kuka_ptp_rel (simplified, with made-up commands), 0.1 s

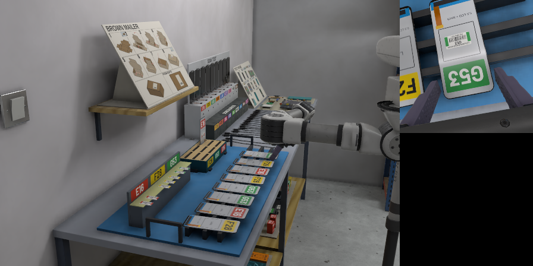R joints 18 91 93 110 119 95 -104, 482 -491 47, 46 -19 -87, -39 -92 0, 79. Torso joints 576. Camera 894 1137 632, -6 -96 -28, -100 6 -1

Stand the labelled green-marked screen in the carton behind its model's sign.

PTP_REL {A1 0.01, A2 -0.10, A3 0.15, A4 -0.14, A5 0.12, A6 -0.15, A7 0.05}
GRIP(68.2)
